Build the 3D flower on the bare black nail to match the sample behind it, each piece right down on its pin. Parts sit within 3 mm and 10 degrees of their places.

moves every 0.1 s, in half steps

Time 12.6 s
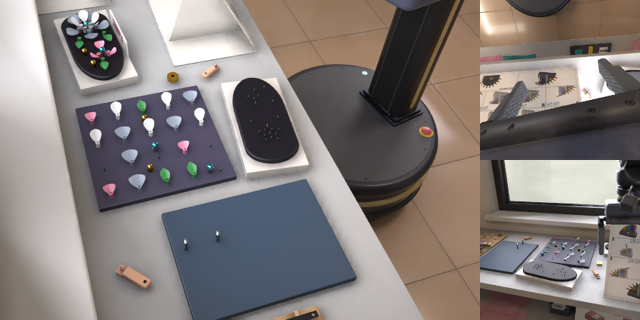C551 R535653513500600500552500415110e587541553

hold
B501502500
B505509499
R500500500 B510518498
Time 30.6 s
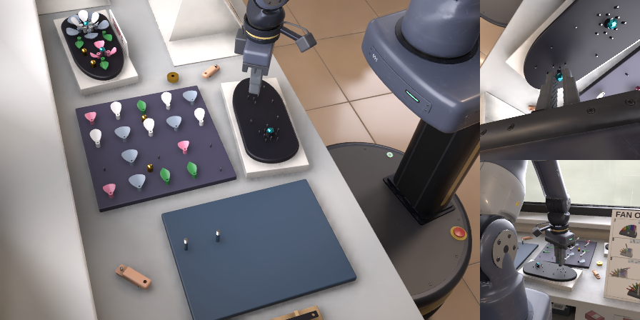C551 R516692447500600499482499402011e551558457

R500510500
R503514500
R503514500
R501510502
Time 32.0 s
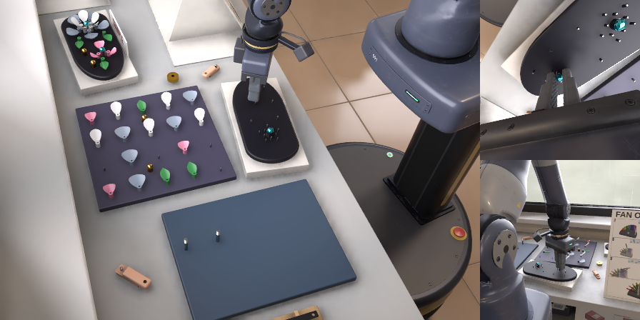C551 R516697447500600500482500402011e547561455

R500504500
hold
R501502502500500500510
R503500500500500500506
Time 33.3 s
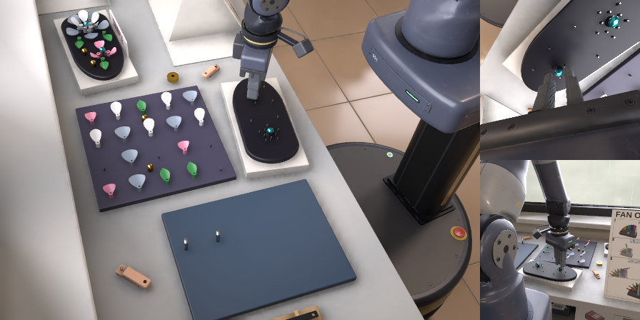C551 R514694446500600500478500403017e549560456

R445496482500558500500
R425500475500580500500
R417500471500592500500
R413500470500596503500
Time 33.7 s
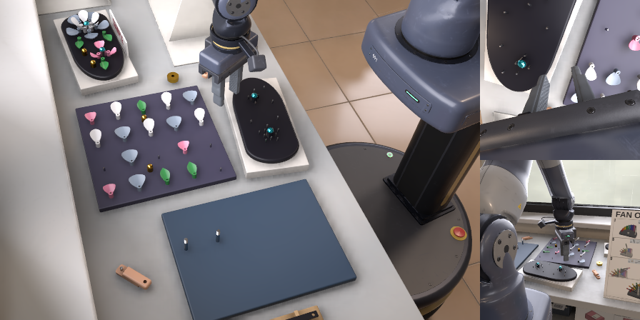C551 R499694441501600500430501429036e543565454

R414500471500594503500
R414500471498594501500
R427500476498580501500
R445502482501562502500
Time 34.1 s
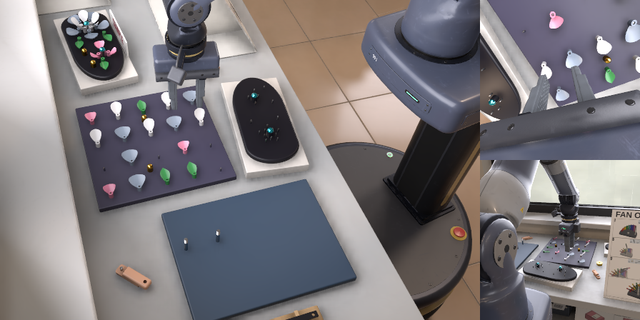C551 R481694435500600500401500488036e536574451

R467508489501538502500
R486514496498516501500
R497512500498504501500
R501508502
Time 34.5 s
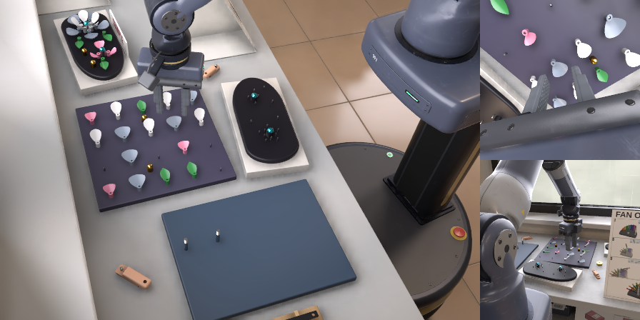C551 R477696433500600500400500506036e533578450

hold
R501500502
hold
hold
R503502503500502500500
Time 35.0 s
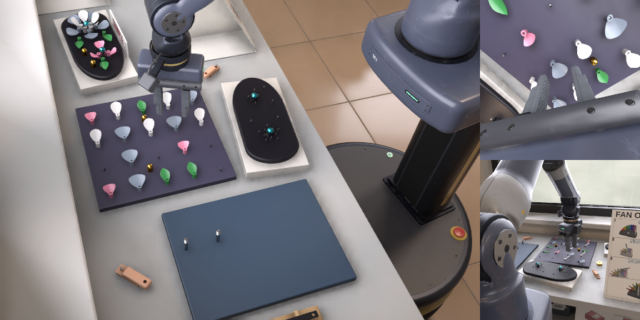C551 R476697433500600500400500506036e533578450

R503506503500504500500
R501514502500504500500
R501522502500504500500
R503528500
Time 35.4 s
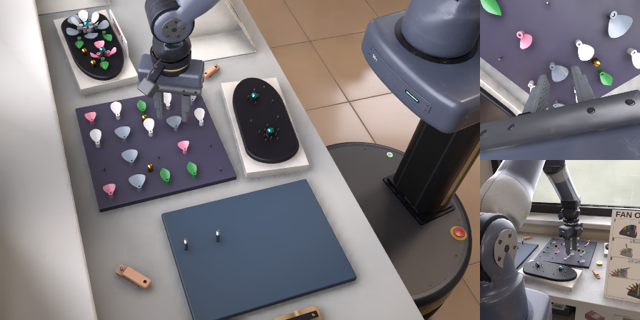C551 R477701433500600500400500509036e531580449

R501526502
R501516502
R501508502500500500464
hold
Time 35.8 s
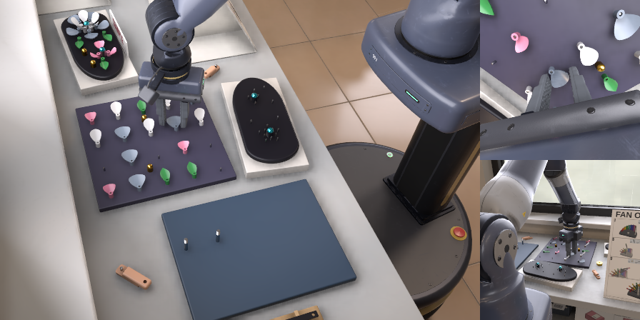C551 R477705433500600500400500509027e530583449

hold
hold
hold
R501492502
R501484502
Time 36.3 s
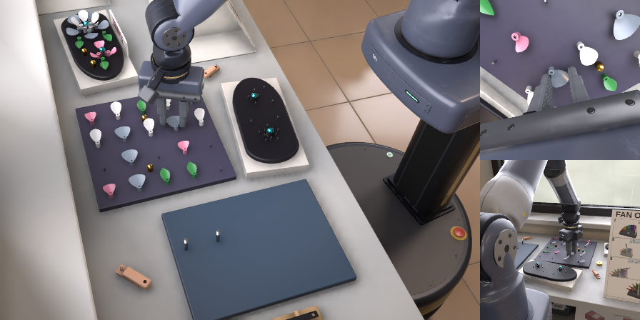C551 R477704433500600500400500509026e530583449

R501466502
R504452499500498500500
R514452498500490500500
R527462495500478500500
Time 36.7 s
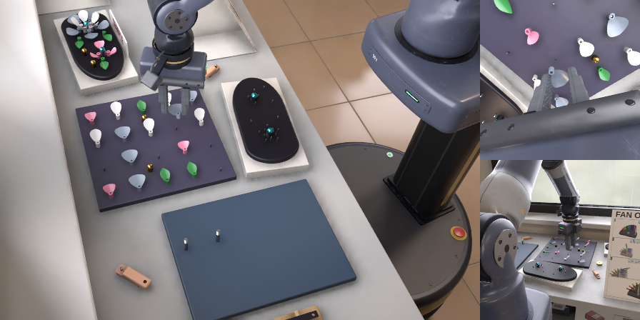C551 R478695433500600500400500504026e534577450

R550478488500458503500
R571490484500440503500
R584496481501428502500
R586498481501424502500
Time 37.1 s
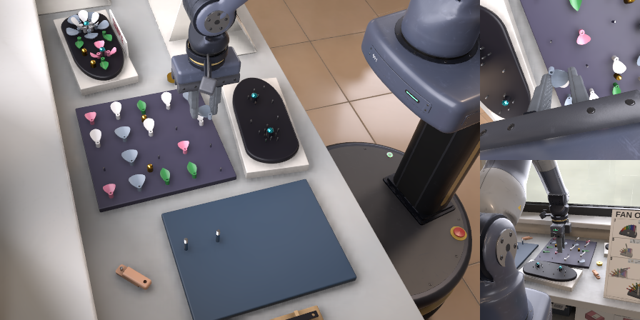C551 R494693429498600500409498459026e541569448

R589498481501424502500
R585498482503428500500
R572498485503438500500
R560498487500448500500
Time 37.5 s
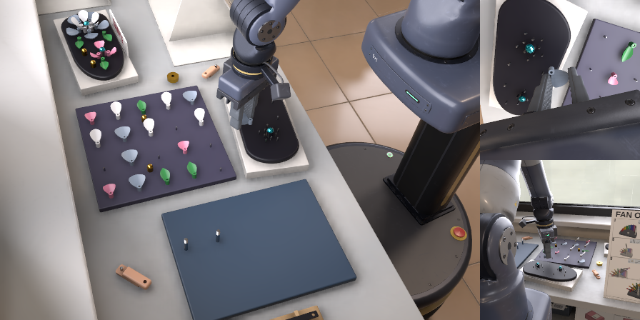C551 R511693425496600500441498420026e550562444

R536500493500470500500
R516502497500488500500
hold
R501500502
R501500502500500500500
hold
